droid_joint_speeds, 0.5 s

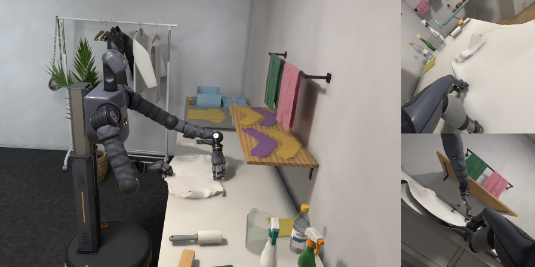R joints 26 20 -103 107 -64 -94 97, 367 -2 117, 75 7 -66, 65 7 75, 0, tips 17 47 120, 20 62 126, 3 58 126, -13 55 123, -28 54 110. L joints 57 9 -50 43 80 -69 -70, 634 18 122, 1 -1 -100, -7 100 -1, 94, tips 15 8 124, 21 -100 126, 4 -102 125, -13 -102 122, -28 -101 104. Torso joints 689. Base. Camera 495 -1775 1042, 2 94 -35, 100 0 6

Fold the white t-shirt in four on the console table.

[0.00, 0.00, 0.00, 0.00, 0.00, 0.00, 0.00, 1.00, 0.000, 0.000, 0.000, 0.000, 0.000, 0.000, 0.001, -0.002, -0.001, 0.002, -0.010, -0.006, 0.000, 0.000, 0.000, 0.00, 0.00, 0.00, 0.00, 0.00, 0.00, 0.00, 0.78, 0.004, -0.099, -0.015, -0.002, 0.053, 0.005, 0.000, 0.041, -0.002, 0.000, 0.011, 0.000, 0.000, 0.008, 0.003, 0.000, 0.000, 0.000, 0.000]
